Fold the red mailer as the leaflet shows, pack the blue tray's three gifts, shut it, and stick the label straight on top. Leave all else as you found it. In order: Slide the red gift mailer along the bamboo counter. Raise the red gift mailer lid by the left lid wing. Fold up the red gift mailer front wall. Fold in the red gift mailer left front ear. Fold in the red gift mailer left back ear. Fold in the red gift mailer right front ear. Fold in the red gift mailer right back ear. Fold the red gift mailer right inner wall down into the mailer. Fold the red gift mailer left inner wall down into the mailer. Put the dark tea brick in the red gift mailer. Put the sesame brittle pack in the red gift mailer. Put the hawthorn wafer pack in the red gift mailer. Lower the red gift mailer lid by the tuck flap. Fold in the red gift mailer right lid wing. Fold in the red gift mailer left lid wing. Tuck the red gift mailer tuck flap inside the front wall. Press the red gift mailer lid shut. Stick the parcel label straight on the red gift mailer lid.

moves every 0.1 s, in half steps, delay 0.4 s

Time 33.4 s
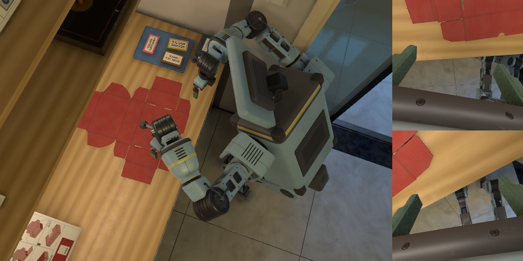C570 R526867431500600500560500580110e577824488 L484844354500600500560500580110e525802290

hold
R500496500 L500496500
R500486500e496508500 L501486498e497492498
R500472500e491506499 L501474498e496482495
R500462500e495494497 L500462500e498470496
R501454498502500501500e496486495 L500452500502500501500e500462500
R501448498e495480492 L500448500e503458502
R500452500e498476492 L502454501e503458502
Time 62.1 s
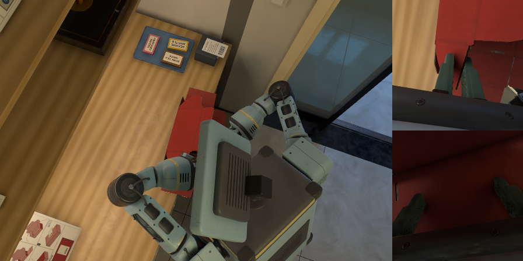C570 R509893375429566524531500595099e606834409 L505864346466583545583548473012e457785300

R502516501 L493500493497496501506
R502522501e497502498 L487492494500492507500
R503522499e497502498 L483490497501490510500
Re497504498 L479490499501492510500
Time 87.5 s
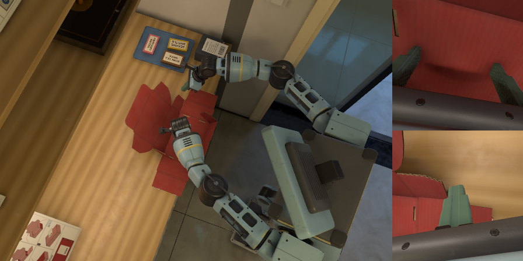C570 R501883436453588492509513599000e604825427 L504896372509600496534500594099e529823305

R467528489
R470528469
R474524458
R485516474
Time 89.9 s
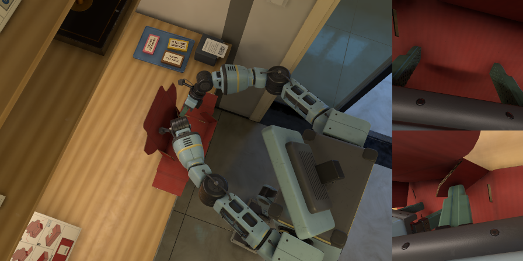C570 R501883402458581459527554580000e601830424 L504896372509600496534500594099e529823305

R543480574528482501500
R535494580536482503500e531470529
R535500576536492506500e547470534
R551500562531504510500
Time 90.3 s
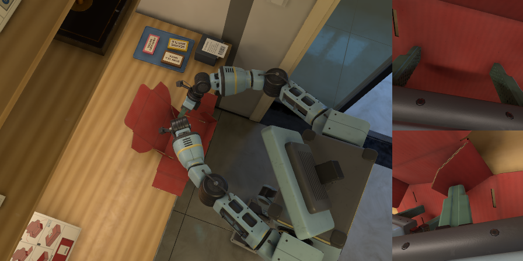C570 R501884403458582460527553580000e599832422 L504896372509600496534500594099e529822305

R573496545523512516500
R590496533519516519500
R597508522516518519500
R598520516516516519500
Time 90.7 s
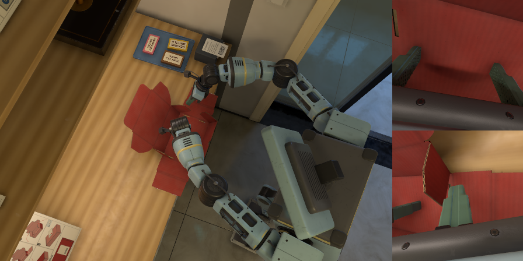C570 R510882419457588478518531593000e608826430 L504896372509600496534500594099e529823305

R596532512516516519500
R590542511514514518500
R571552507510510514500
R552552504507508507500
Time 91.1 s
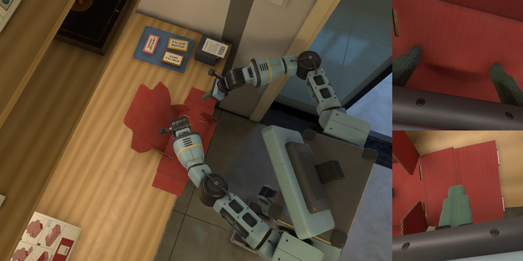C570 R530882426443582498526520594000e633823439 L504896372509600497534500594099e529823305

R525532501
R504510500502500501500
hold
hold
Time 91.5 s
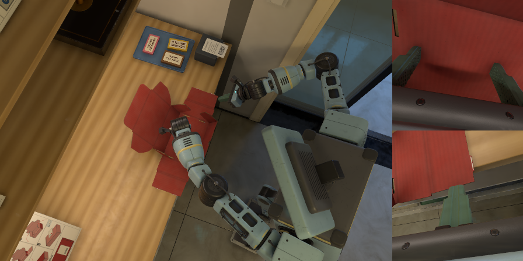C570 R549892427434574511533515593000e655826440 L504896372509600497534500594099e529823305

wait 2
R498504503
hold
R499504502
hold
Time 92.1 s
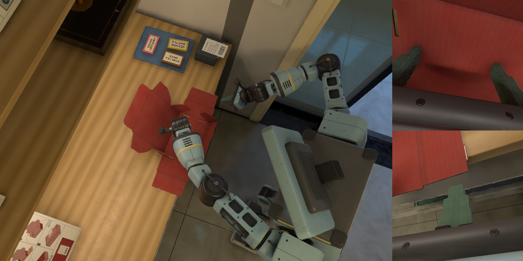C570 R551894427433573513533514593000e657828439 L504896372509600496534500594099e529823305

hold
R485526505
R473548509
R468536510497500501500e465514499
R471510513
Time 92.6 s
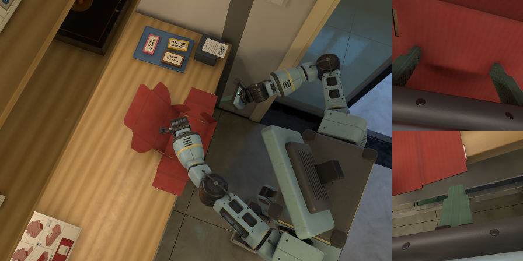C570 R551895428433574513533514593000e657828439 L504896372509600496534500594099e529823305

R480482506493500503500
R492464497485500505500
R493446489479500508500
R489436479472500511500
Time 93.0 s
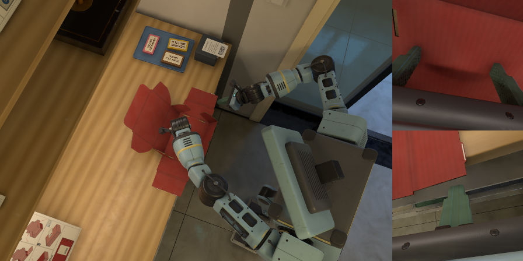C570 R547901428434574513533514593000e652831439 L504896372509600496534500594099e529823305

R483430463468500510500 L501516498
R476428448468500510500
R470434434475500510500
R466442430481498505500 L501516498
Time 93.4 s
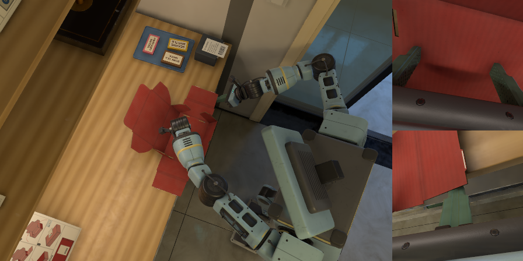C570 R544894428431572505533525591000e653827440 L504896372509600497534500594099e529823305

R459454437484492488500e446486504
R452462452489484472500e416472502
R446472455491478466500
R446486450492478464500
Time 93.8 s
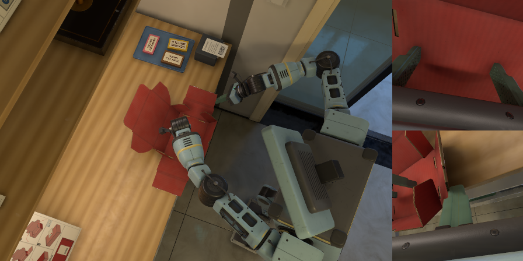C570 R540878418425565490530547583000e654824440 L504896372509600497534500594099e529822305

R466498493496482469500
R492504559499488478500
R508516597503494483500
R511528603508494484500 L501514498
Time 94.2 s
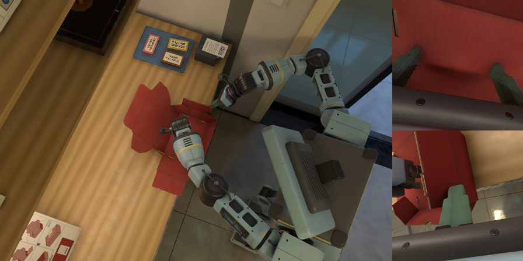C570 R531869405439575476530550582000e638820440 L504896372509600497534500594099e530822305

R507538591511494483500e482498496 L501484498
R505548579512496484500 L501440498499502497511
R505534553509498489500 L499404494501506498500
R505514519505500496500 L499402490502516501500e475434480
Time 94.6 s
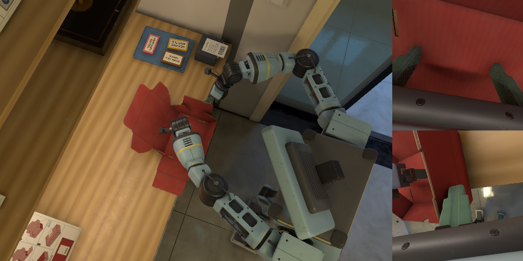C570 R528870414457585471530545584000e628819439 L504896372509600497534500594099e529822305

R502504504 L495424481502542501500e480444476
L489446472503574502500e475460468
L486464465506590501500e470472458
L485472460505596503500e468476452
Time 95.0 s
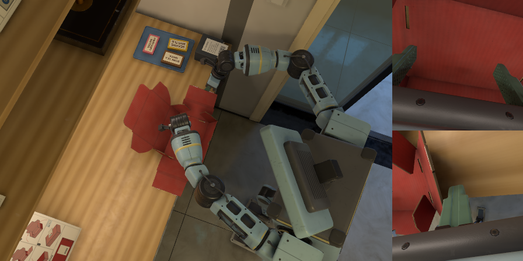C570 R529878430467591475531535588000e624820437 L504885371510599497536500593110e525815302

L482478456505596503500e469482448
L481492448505598503500e465492438
L478502444505598503500e467496432
L478512441506596501500e469502432
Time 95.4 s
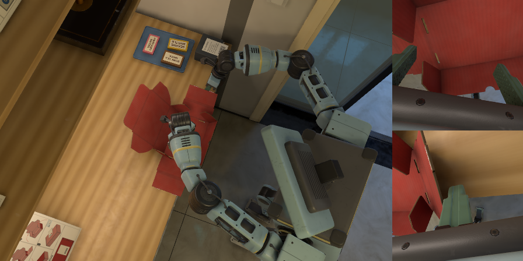C570 R529878431467591476532534588000e624820437 L502871366506600496576498565110e519805294

L486512458503566502500
L494506482500526500500
hold
hold
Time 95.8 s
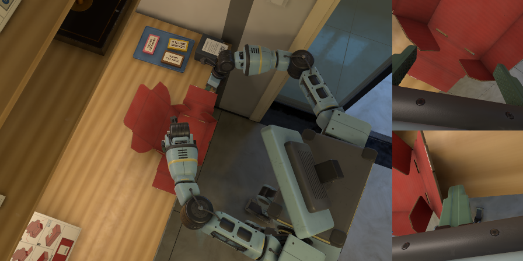C570 R529878431467591476532534588000e624820437 L498869355501600499600499496110e512802281

hold
hold
R501500498
R502500497
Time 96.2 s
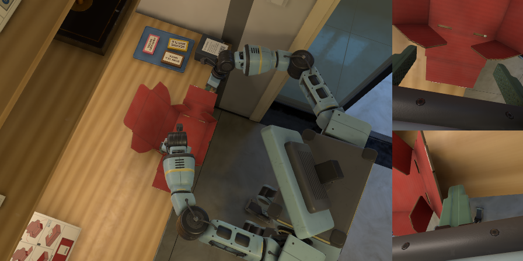C570 R529878431467591476532534588000e624820437 L496870349500600500594500466110e510803274

hold
hold
L501504498502500501495
R500500500 L500516500502500504500
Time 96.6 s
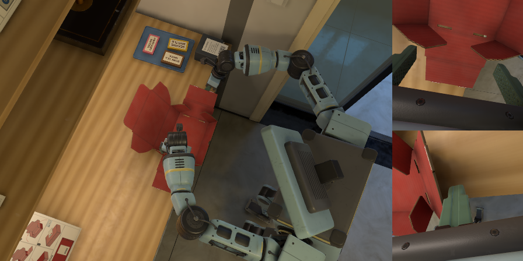C570 R529878431467591476532534588000e624820437 L496870349500600500594500466110e510803274

L500530500501500506500
L500534500
L500528500
L500518500
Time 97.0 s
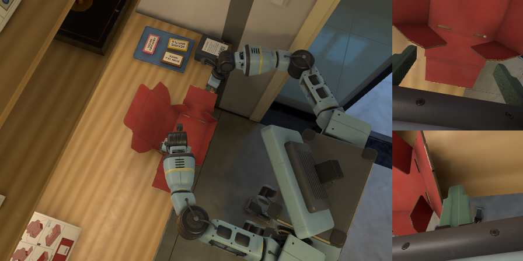C570 R529878430467591476532534588000e624820437 L496870349500600500594500466105e509803274

L502514501500500500475
L503518502
L507520504499500497460
L507522504498500496500
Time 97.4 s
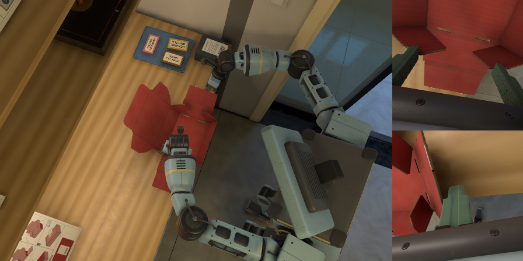C570 R529878430467591476532534588000e624820437 L496876349497600501594503467105e509806274

L504522505498500496471
L504522505499500494500
L506522506499500494482
L504524505
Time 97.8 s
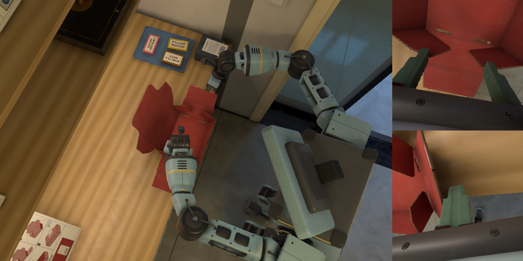C570 R529878430467591476532534588000e624820437 L497877350496600501594504467070e509806274

L504520505499502497487
L503522502
L502514501
hold
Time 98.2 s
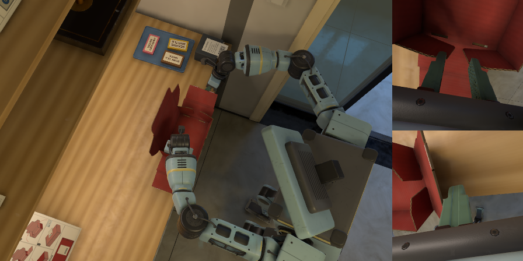C570 R529878430467591476532534588000e624820437 L498880351499600501594501467026e510809276

hold
R484480473489500503500
R470462446478498505533
R469466441475496503500
